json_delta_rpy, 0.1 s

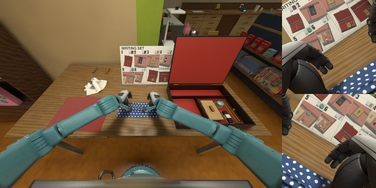R 501 -52 870, 21 23 -95, 98 -6 20, 53, tips 15 13 125, 21 80 125, 4 81 125. L 511 75 872, 19 -24 -95, -98 5 -21, 53, tips 15 -13 124, 21 -80 125, 4 -81 125. Base. Head 0 49. Camera 145 0 1363, 66 0 -75, 0 -100 0

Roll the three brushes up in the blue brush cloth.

{"right": {"position": {"x": 4.6, "y": 0.4, "z": -5.8}, "rotation": {"roll": 0.9, "pitch": 1.7, "yaw": 0.0}}, "left": {"position": {"x": 4.9, "y": -0.5, "z": -5.4}, "rotation": {"roll": -0.7, "pitch": 1.6, "yaw": -0.5}}}
